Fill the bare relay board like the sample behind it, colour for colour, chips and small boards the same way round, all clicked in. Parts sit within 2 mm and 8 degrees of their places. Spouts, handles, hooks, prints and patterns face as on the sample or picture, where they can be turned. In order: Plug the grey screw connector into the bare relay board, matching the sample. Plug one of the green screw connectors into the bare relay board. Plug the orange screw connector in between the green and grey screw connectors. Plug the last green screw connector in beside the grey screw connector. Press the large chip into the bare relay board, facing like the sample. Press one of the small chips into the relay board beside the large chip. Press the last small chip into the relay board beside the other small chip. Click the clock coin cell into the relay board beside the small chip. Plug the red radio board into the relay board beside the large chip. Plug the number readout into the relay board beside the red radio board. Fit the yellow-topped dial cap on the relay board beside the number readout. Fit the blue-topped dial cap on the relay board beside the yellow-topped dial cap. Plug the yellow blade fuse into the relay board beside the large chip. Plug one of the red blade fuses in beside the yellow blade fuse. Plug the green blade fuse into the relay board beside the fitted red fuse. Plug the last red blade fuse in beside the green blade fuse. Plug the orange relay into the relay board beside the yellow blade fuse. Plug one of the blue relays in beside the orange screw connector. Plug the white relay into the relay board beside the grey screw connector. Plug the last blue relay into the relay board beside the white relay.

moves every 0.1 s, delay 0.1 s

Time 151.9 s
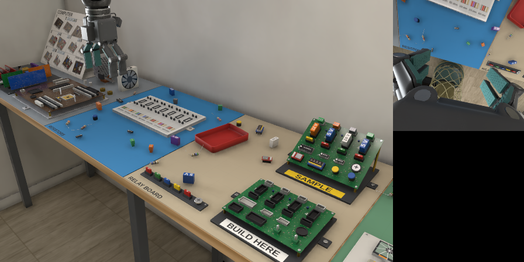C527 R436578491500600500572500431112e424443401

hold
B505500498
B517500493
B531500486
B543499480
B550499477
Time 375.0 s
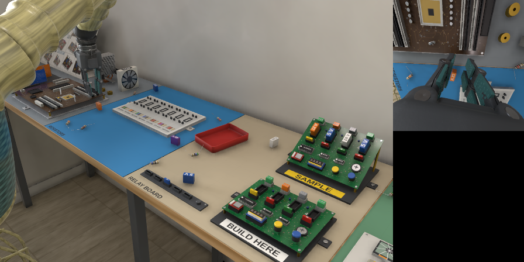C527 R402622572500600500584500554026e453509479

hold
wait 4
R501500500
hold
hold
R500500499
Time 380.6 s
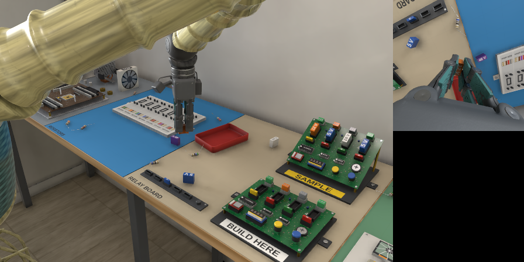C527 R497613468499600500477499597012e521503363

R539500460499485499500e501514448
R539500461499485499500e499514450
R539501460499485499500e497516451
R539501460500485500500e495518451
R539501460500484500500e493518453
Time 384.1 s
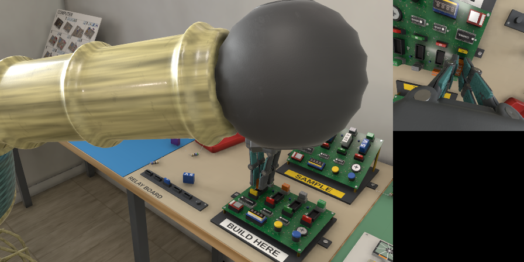C527 R539624425501600499428501569012e517523316

R500502499501500501500
R501503499
R501505500500499500500
R499507501500498500500
R499507501500498500500
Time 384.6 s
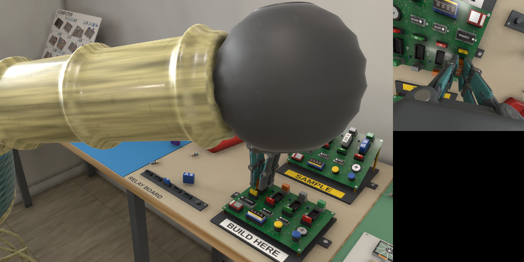C527 R539625425500600500427500568012e517524316

hold
hold
R500514500500501500500e502507501
R499521500500502500500
R500521500
hold
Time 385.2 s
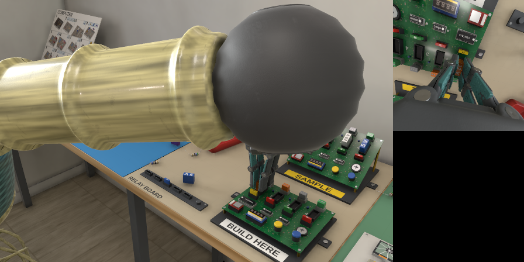C527 R539626425501600499427501569012e517525316

R499511500
R499504500
R499501500
R499499501
R499498501
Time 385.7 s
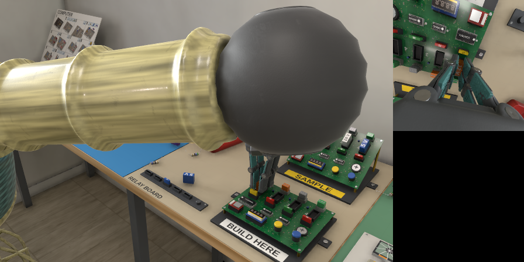C527 R539626425500600499427501569012e517525316

hold
hold
R499499500500500500500
hold
hold
hold
R499499500500500500514
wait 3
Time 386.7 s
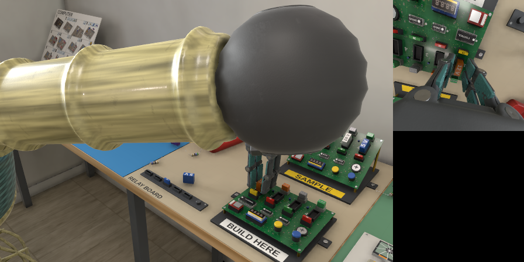C527 R539626425500600500427501569026e517525316

hold
R500498501
R499494501
R498488501500501500500
R495483502500503500500
R488480504500506500500
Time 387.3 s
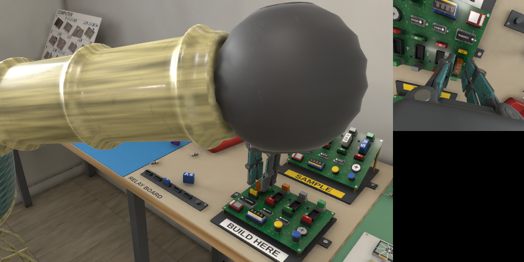C527 R538622425500600500428500570026e516523315

R479481508500510500500
R468486512500516500500e500493505
R459493515500522501500
R452500516500525501500
R448505518500527500500
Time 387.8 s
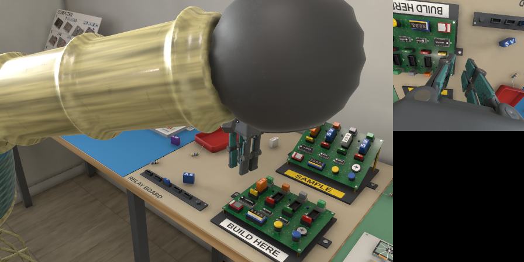C527 R520616432500600500456500590026e516517319

R447508519500528500500e507488528
R447509518501527501500
R449511517501527501500
R454511516500525501500e507488538
R461512514500520501500e507495534
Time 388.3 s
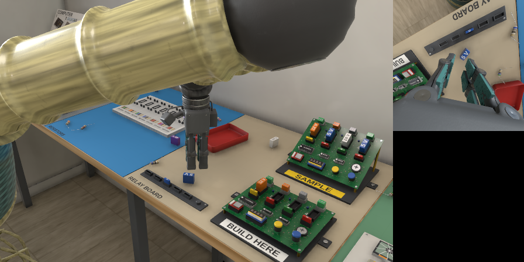C527 R492621441500600499505501600026e520510338

R471512510501515501500
R482510506501510501500
R491508503500505501500
R496505502500502500500
R499502501
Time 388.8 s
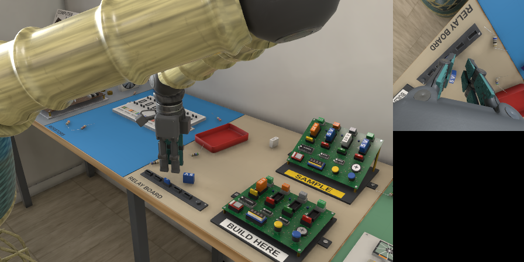C527 R483626444500600500522500598026e522509348

hold
hold
hold
hold
hold
R501500500
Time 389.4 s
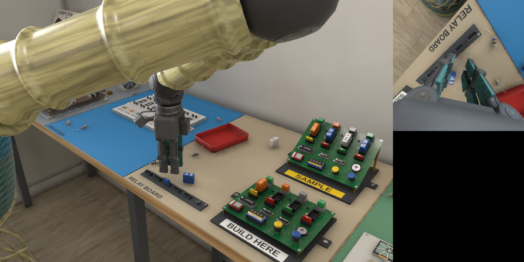C527 R483626444500600500522500598026e522509348

R503500499
R508501498
R514501496
R519502495e500508484
R521504494
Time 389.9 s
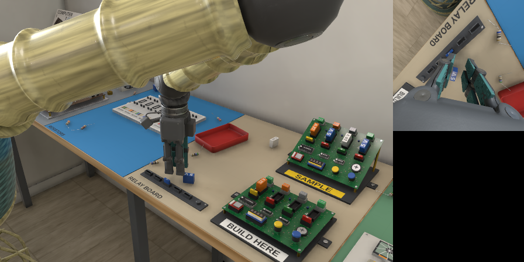C527 R489627443500600500522500598026e522511343

R517507495
R511509497
R505510499
R502508500
R500505500
